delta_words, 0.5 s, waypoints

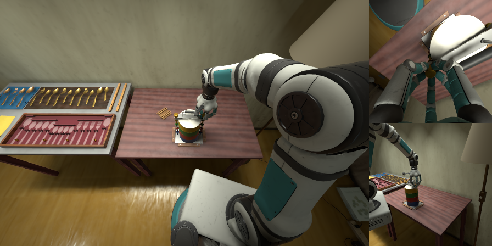R 109 607 444, 0 100 0, 0 0 100, 21, tips 0 -19 147, 18 -8 147, 11 15 147, -8 15 147, -18 -4 147. Base. Camera 847, 0 84 54, 100 0 0

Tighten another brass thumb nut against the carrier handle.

R right 0 ccw 32 open 16t500494499i508499499m505507499r493508499l493496499 B500500500
